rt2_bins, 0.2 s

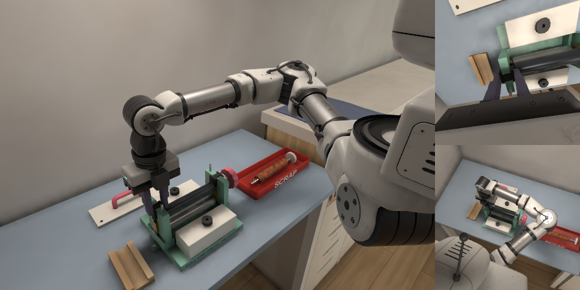R 622 159 126, 0 1 -100, -2 -100 -1, 28. Base. Camera 182 360 555, 65 -57 -50, -66 -75 0

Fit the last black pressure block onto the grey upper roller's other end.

0 128 128 128 128 128 128 158 128 128 128
